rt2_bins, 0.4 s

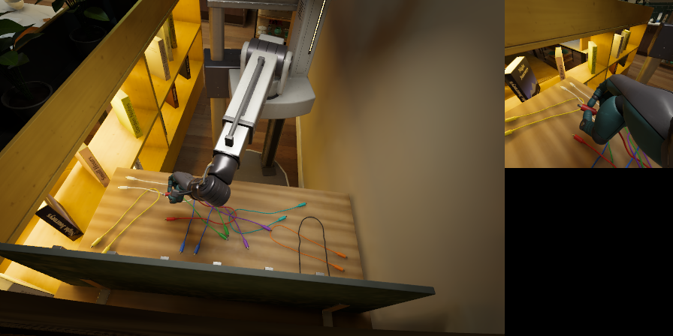R 478 -361 156, 10 -57 -81, -98 -18 0, 0, tips 17 36 105, 20 56 104, 7 32 72, -8 28 66, -17 30 57. Base. Camera 907 -211 899, -57 15 -81, 12 99 9

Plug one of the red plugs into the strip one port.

0 141 127 198 104 123 152 255 128 130 127 128 127 126 128 129 127 127 129 126 128 129 127 128 128 128
